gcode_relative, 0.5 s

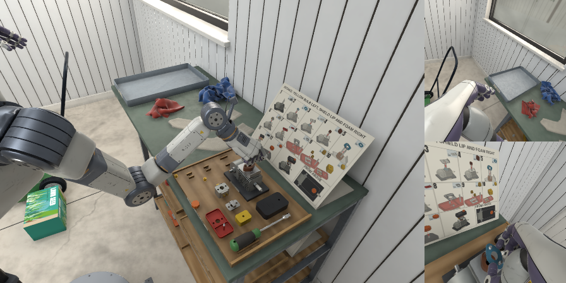R 432 -606 144, 27 -7 -96, -25 -97 0, 16, tips 17 25 106, 17 68 108, 6 44 67, -10 41 60, -21 40 54. L 518 273 437, 25 -72 -64, -91 -41 11, 96, tips 15 12 123, 21 -106 124, 4 -106 125, -13 -107 122, -28 -104 102. Camera -219 -630 739, 75 18 -63, 23 -97 0

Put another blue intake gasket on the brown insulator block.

T1 G91 G1 X1.5 Y-0.2 Z-14.4 A-3.1 B-12.1 C0.4 S1.3
